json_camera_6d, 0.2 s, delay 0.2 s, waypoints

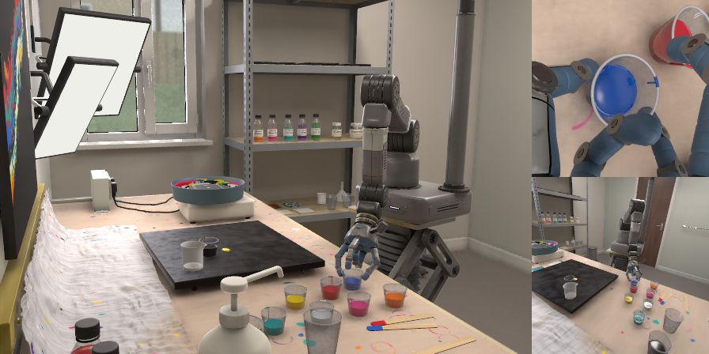R 216 238 1270, -31 83 -46, -88 -8 46, 45, tips 0 -29 124, 50 0 123, 0 29 125, 17 0 79. Camera 487, 0 -99 -17
{"arm": {"position": [0.216, 0.238, 1.270], "rotation": [-0.345, -0.546, -0.763, -0.885, -0.082, 0.459], "gripper": 0.045, "thumb": [0.000, -0.029, 0.124], "index": [0.050, 0.000, 0.123], "middle": [0.000, 0.029, 0.125], "ring": [0.017, 0.000, 0.079]}}

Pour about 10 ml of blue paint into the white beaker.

{"arm": {"position": [0.216, 0.228, 1.268], "rotation": [-0.345, -0.546, -0.763, -0.885, -0.082, 0.459], "gripper": 0.029, "thumb": [0.000, -0.023, 0.121], "index": [0.050, 0.000, 0.123], "middle": [0.000, 0.024, 0.124], "ring": [0.017, 0.000, 0.080]}}
